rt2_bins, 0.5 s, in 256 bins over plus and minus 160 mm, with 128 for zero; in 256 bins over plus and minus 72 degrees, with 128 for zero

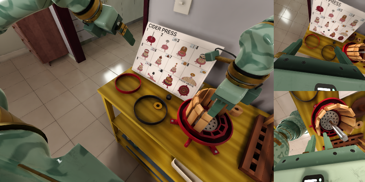R 449 -32 1011, -1 0 -100, 97 -24 -1, 26. L 456 329 1131, 63 0 -77, -1 -100 0, 110. Base. Camera 147 44 1330, 55 37 -75, 55 -83 0

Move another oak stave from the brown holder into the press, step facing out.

0 164 49 137 128 127 77 194 128 128 128 128 128 128 0 128 128 128
